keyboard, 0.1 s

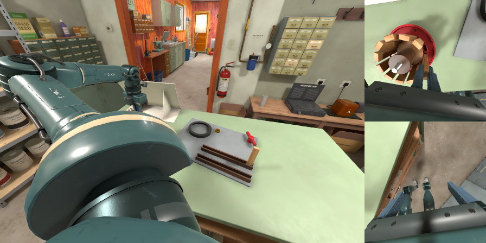R 390 310 -80, 0 100 0, 46 0 -89, 110. L -218 363 565, 0 100 0, 83 0 -56, 11. Base. Head 63 35. Camera 1389, 0 58 81, 100 0 0

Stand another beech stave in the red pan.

L> f4 x11
